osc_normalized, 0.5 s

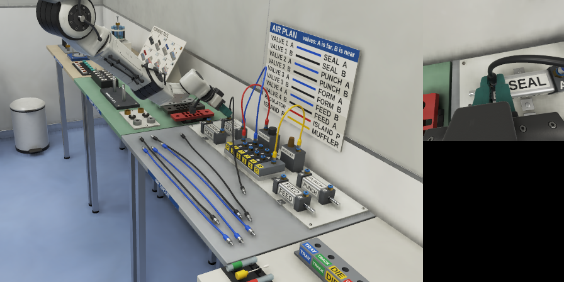R 1086 8 933, 67 -30 -68, -41 -91 0, 12. Base. Camera -378 -982 1615, 74 53 -42, 61 -79 5

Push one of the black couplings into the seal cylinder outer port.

[0.001, 0.001, -0.006, 0.003, 0.005, -0.001, 0.42, -0.001, -0.001, -0.001]
